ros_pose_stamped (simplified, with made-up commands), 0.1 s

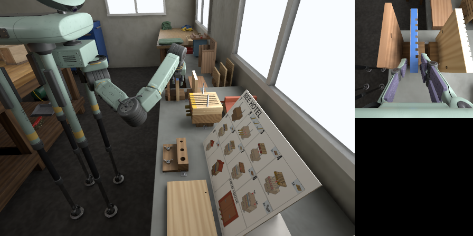R 646 101 140, 1 57 -82, 100 -2 0, 32. Base. Camera 598 -927 568, 3 83 -56, 100 -5 -2
pose: {position: {x: 0.6460, y: 0.1011, z: 0.1397}, orientation: {x: -0.681, y: -0.669, z: -0.212, w: 0.210}}
gripper: {position: 0.0322}
base: {forward: 0.0000, left: 0.0000, turn_left: 0.000}

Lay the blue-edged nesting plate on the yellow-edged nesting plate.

pose: {position: {x: 0.6461, y: 0.1027, z: 0.1362}, orientation: {x: -0.681, y: -0.668, z: -0.212, w: 0.210}}
base: {forward: 0.0001, left: 0.0001, turn_left: 0.000}
